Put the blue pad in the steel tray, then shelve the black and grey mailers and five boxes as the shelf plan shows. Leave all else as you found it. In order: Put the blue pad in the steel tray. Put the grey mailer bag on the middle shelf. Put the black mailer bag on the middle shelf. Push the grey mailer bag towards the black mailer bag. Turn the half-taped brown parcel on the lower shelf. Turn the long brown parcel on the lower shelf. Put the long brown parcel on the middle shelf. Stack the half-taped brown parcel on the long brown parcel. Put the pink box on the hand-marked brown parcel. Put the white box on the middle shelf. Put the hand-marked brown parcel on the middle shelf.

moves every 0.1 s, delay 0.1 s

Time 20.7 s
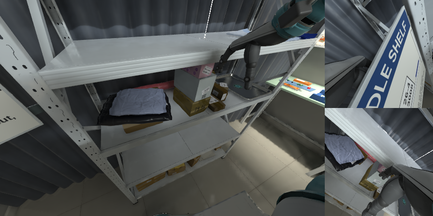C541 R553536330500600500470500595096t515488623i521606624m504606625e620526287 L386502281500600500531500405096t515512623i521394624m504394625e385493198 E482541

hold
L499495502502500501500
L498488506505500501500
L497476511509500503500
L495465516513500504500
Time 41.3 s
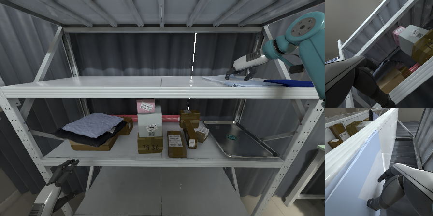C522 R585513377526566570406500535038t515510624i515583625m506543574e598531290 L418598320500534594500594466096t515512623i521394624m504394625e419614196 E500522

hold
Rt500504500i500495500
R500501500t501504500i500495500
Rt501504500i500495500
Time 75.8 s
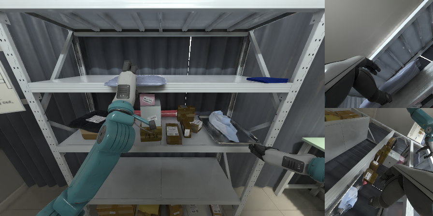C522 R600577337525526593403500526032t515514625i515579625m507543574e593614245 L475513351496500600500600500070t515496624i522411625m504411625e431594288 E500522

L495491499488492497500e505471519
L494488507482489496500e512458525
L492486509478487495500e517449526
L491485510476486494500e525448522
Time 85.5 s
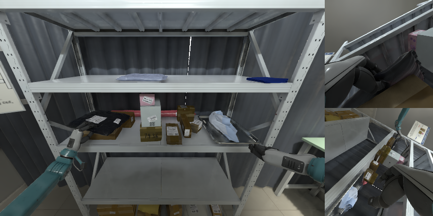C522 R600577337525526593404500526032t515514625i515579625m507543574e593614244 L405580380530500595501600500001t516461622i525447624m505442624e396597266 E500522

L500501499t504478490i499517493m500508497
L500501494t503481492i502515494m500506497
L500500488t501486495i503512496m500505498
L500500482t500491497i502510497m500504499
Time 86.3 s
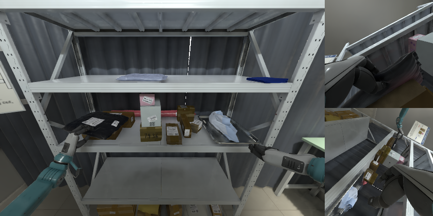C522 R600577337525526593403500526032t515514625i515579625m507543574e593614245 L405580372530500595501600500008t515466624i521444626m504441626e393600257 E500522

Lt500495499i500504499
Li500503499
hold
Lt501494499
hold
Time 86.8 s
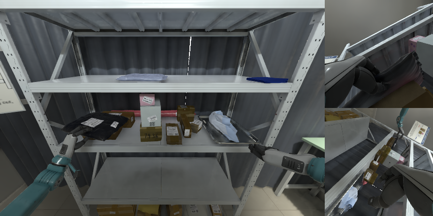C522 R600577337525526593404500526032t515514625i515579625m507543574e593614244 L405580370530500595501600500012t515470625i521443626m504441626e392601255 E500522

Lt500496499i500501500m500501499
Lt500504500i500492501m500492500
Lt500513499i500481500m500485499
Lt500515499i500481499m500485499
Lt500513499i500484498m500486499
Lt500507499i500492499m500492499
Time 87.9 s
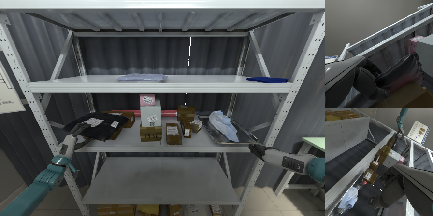C522 R600577337525526593404500526032t515514625i515579625m507543574e593614245 L405580370530500595501600500051t515486625i521420626m504420625e392601255 E500522

L494500508
L490500515
L486500520
L486500520500499501500
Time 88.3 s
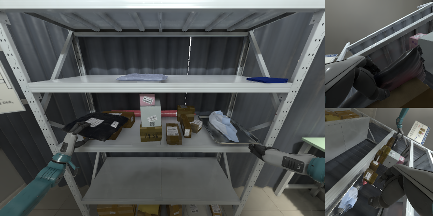C522 R600577337525526593404500526032t515514625i515579625m507543574e593614245 L402580374530500595501600500051t515486625i521420626m504420625e393599259 E500522

L489501516
L493501509
L496500504
hold
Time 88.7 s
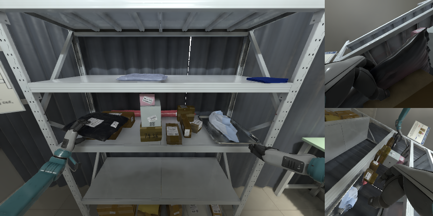C522 R600577337525526593404500526032t515514625i515579625m507543574e593614244 L398581380529500596500600500051t515486625i521420626m504420625e395595267 E500522

hold
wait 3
Lt500493500i500506500m500506500
Lt500487500i500511500m500512500
Lt500487500i500513500m500512500
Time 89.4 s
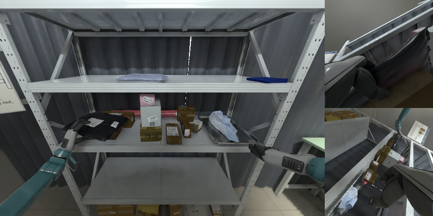C522 R600577337525526593404500526032t515514625i515579625m507543574e593614245 L398581380529500596500600500045t515483625i521423626m504423626e395595267 E500522

Lt500488500i500513500m500513500
Lt500489500i500512500m500512500
Lt502485496i500511497m500505498
Lt503469488i499521492m501511495
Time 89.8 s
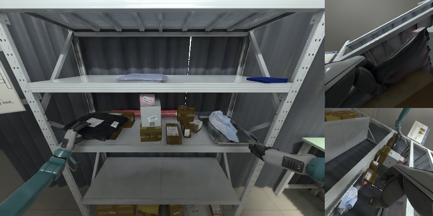C522 R600577337525526593404500526032t515514625i515579625m507543574e593614245 L398581380529500596500600500022t514473626i521436627m504437626e395595267 E500522

Lt505460481i498527488m501515493
Lt504464483
Lt504469485
L501499494501499500500i494519491
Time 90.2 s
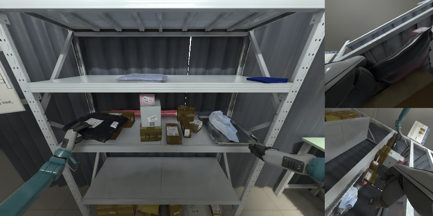C522 R600577337525526593404500526032t515514625i515579625m507543574e593614244 L398581380529500596500600500004t514462623i526444624m504442624e395595267 E500522

L503499486502497499500t505471486i493516493m500509496
L505497474505495499500t505474489i493513495m500508498
L508494462508492499500t504479492i494511496m500506498
L508491455510491498500t504483494i500512496m500505498
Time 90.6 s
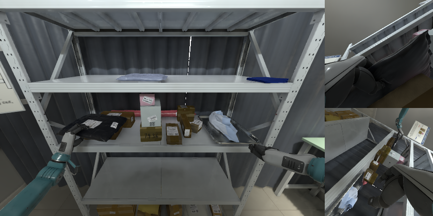C522 R600577337525526593403500526032t515514625i515579625m507543574e593614244 L399579373524495597501600505005t513463623i520443625m504443624e394599261 E500522

L507489451512491498500t503486496i500510497m500504499
L505486448516493498500t503489497i500508498m500503500
L503482443519494498500t502491498i499506498m501502500
L502477441522495498500t502491498i500505499
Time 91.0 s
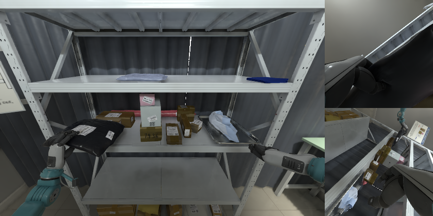C522 R600577337525526593403500526032t515514625i515579625m507543574e593614244 L401574352512477597502597523009t514467625i521442626m504443625e399610244 E500522

L502473441523496498500t502492498i500504498m500502499e510510473
L502466447522497498500t502492498i500504499e507506480
L501456457520497498500t502493498i499504499m500502499
L501445470516499499500i499503499
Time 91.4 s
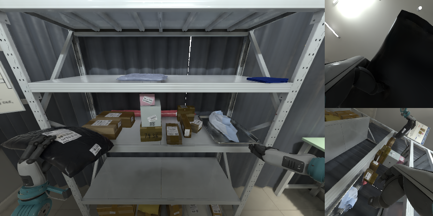C522 R600577337525526593403500526032t515514625i515579625m507543574e594614245 L401561328504450586503586550013t513469625i522441626m504441626e403614231 E500522

L502438484510500500500t502493499
L502434494506501500500i500503499
L502432499505501499500m500502499
L501432500504502499500
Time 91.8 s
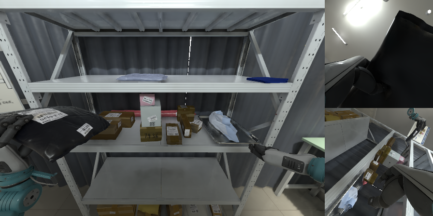C522 R600577337525526593404500526032t515514625i515579625m507543574e593614245 L402535322504439579503579561015t514471626i521441626m504441626e402614234 E500522

L501433500504502500500
L501433500504501500500
L502433500504501500500
L502433500503501500500
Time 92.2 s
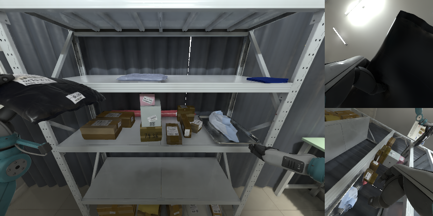C522 R600577337525526593404500526032t515514625i515579625m507543574e593614245 L402507322505435576505576565015t513471626i521441626m504440626e400609250 E500522

L501434500503501500500t502492498
L501437503504501499500
L501442510503501499500
L501454524503501500500t502492499
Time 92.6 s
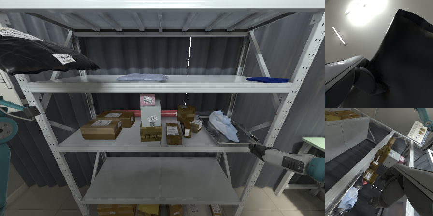C522 R600577337525526593404500526032t515514625i515579625m507543574e593614245 L403480323506432573506573568015t513471625i521441626m504440626e399596270 E500522

L501470541t502490498i500504499m500503499
L500486555t502489498i500505499m500504499
L500495561499500500500
L501501560497500500500t502490498i499504499m500503499
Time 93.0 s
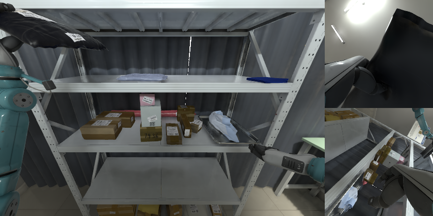C522 R600577337525526593404500526032t515514625i515579625m507543574e593614244 L403469341507431572507572569015t514471626i522442626m504440626e399580283 E500522

L501503557496500500500t502491498i499503499
L500510551494500500500
L500519543490500501500i500502499
L500531529487500501500t501491498
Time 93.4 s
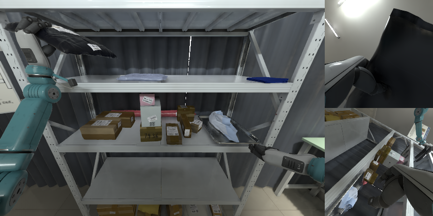C522 R600577337525526593404500526032t515514625i515579625m507543574e593614244 L403472364508437577506577563016t514472626i521442626m504440626e401569290 E500522

L499541513484500501500
L500546500482500501500
L500545494481500502500
L500542492481500502500
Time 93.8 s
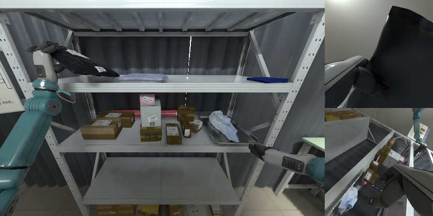C522 R600577337525526593403500526032t515514625i515579625m507543574e594614244 L403491370509457590505590543016t513472626i521442626m504440626e399577285 E500522

L500538492480500502500
L501532493480500502500
L501526494481500502500
L501520496484500502500
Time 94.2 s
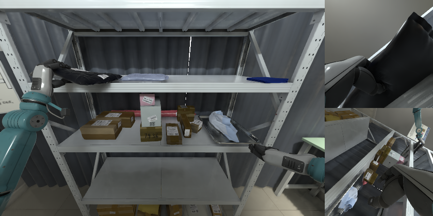C522 R600577337525526593403500526032t515514625i515579625m507543574e593614245 L403507367509485598502599515016t514472626i521441626m504441626e395588274 E500522

L500514498488500501500e498504494
L500508499493500500500e500503497
L501504500497501500500e500502499
L501501500
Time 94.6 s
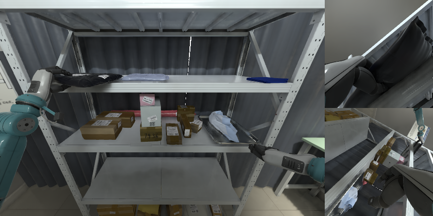C522 R600577337525526593404500526032t515514625i515579625m507543574e593614245 L403512366509500600501600500015t514472626i521441626m504441626e394590271 E500522

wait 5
L501500501
hold
hold
hold
Lt501495499i500499500m500499500
Lt501507500i500487501m500487501
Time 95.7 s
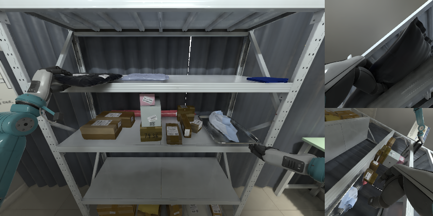C522 R600577337525526593404500526032t515514625i515579625m507543574e594614245 L403512366510500599500600500015t514471626i521441626m504441626e394590271 E500522

Lt501520499i500475500m500477500
Lt501523498i500475499m500474499
Lt501521498i500481499m500481499
Lt500512499i500491499
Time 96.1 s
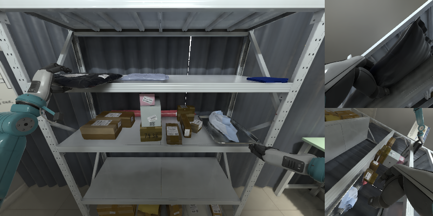C522 R600577337525526593404500526032t515514625i515579625m507543574e593614245 L403512366510500599500600500051t515487625i521420626m504421626e394590271 E500522

Lt500504500
Lt500499501
Lt500498500
hold
hold
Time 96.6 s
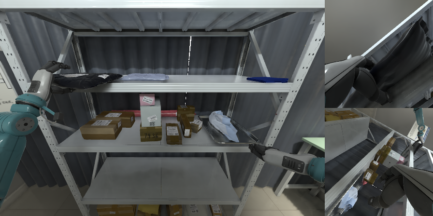C522 R600577337525526593404500526032t515514625i515579625m507543574e593614245 L403512366510500599500600500070t515496624i521411625m504411626e394590271 E500522

hold
hold
L499500500
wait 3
L500500490
L500500480
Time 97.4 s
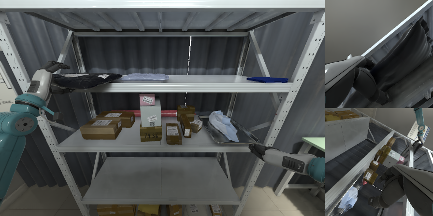C522 R600577337525526593404500526032t515514625i515579625m507543574e593614245 L403512366510500599500600500070t515496624i521411625m504411626e394590271 E500522

L500500470
L500501464
L500501461
L501500463499500500500
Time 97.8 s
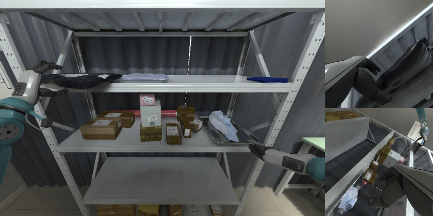C522 R600577337525526593403500526032t515514625i515579625m507543574e593614245 L403513355510500599500600500070t515496624i521411625m504411626e393595265 E500522

L504498474496500501500
L506496486493500501500
L511493498487500501500
L516489506481500502500
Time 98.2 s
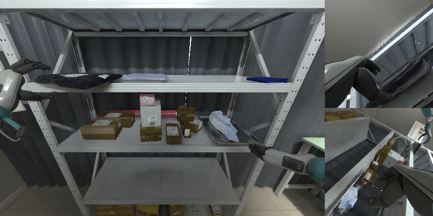C522 R600577337525526593403500526032t515514625i515579625m507543574e593614245 L404512344510505599499600495070t515496624i521411625m504411626e391597261 E500522

L519486510476500503500
L519486512473500503500
L517488511476500502500
L515490510480500502500
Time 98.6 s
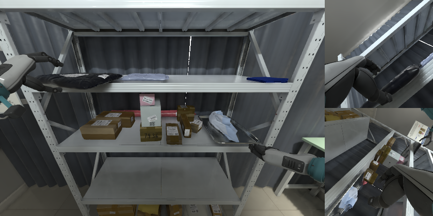C522 R600577337525526593404500526032t515514625i515579625m507543574e593614245 L412508347509537593496593464070t515496624i521411625m504411626e385579271 E500522

L511492515486501501500
L506494522492501501500
L502496529
L500497533
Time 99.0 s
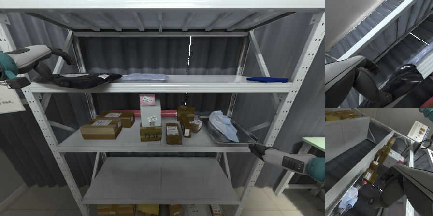C522 R600577337525526593404500526032t515514625i515579625m507543574e593614245 L416506353509556582494583444070t515496624i521411625m504411626e386564279 E500522

L500498536
L500498536
L500499536t499498501
L500500536
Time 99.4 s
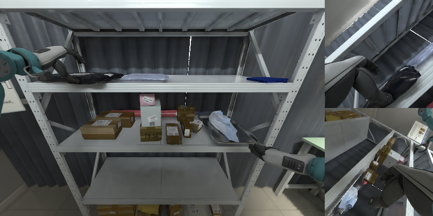C522 R600577337525526593404500526032t515514625i515579625m507543574e593614245 L416504367509557582494583444071t516497624i521411625m504411626e391561285 E500522

L500501536
L500501535t499498500
L499500529t499499500
L500500520
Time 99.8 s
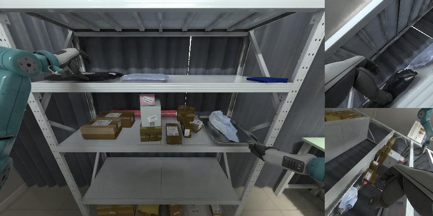C522 R600577337525526593404500526032t515514625i515579625m507543574e593614245 L416504381509556582494583444069t515495625i521411625m504411626e398557290 E500522

L500499506
L500499493t499501500
L499497483t499501499
L499495479
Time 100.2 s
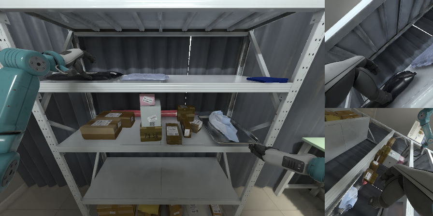C522 R600577337525526593404500526032t515514625i515579625m507543574e593614245 L416504385509556582494583444068t515495625i521411625m504411626e399556292 E500522

L500496481t500501500
L500497487
L500499494
hold
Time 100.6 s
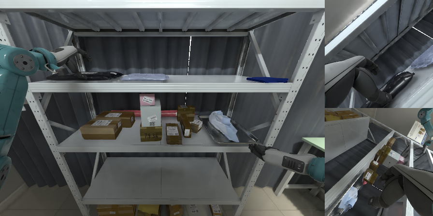C522 R600577337525526593403500526032t515514625i515579625m507543574e593614245 L416502378509556583494583444070t514496624i521411625m504411626e396557290 E500522

hold
L500500500
hold
L502497496
L504491490
L511486485
